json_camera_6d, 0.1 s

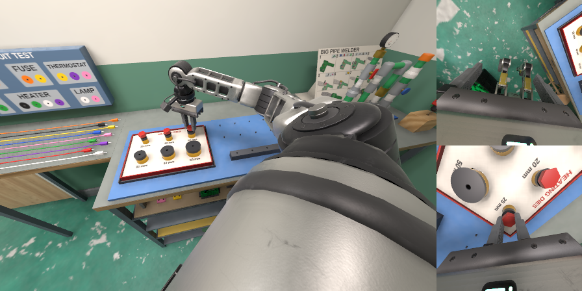R -115 -78 600, 0 69 72, -91 -30 29, 24. L -338 108 114, 0 70 72, 60 -58 56, 110. Base. Head -53 46. Camera 1215, 0 -70 -72
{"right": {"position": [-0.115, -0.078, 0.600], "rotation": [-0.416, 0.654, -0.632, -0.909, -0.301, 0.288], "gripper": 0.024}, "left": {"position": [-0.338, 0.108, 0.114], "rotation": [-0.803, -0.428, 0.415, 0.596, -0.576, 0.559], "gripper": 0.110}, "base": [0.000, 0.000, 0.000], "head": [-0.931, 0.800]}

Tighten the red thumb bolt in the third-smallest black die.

{"right": {"position": [-0.115, -0.077, 0.599], "rotation": [-0.778, 0.452, -0.436, -0.628, -0.560, 0.540], "gripper": 0.000}, "left": {"position": [-0.338, 0.108, 0.114], "rotation": [-0.803, -0.428, 0.415, 0.596, -0.576, 0.559], "gripper": 0.110}, "base": [0.000, 0.000, 0.000], "head": [-0.929, 0.800]}
